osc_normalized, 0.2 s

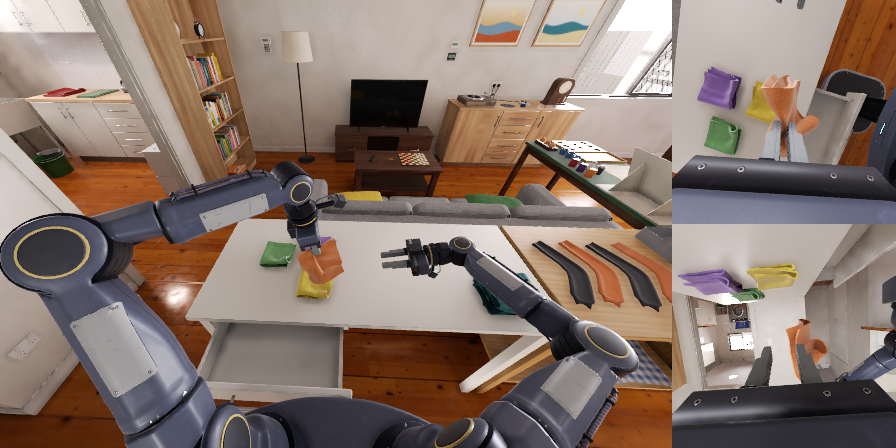R 523 -128 1038, 0 97 -24, -100 0 0, 31. L 460 79 1150, 14 -14 -98, -97 -21 -11, 8. Base. Camera 57 4 1597, 75 4 -66, 5 -100 0

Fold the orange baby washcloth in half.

[0.000, 0.000, 0.000, 0.000, 0.000, 0.000, 0.44, 0.145, -0.102, 0.117, 0.025, -0.041, -0.168, 0.89, 0.000, 0.000, 0.000]
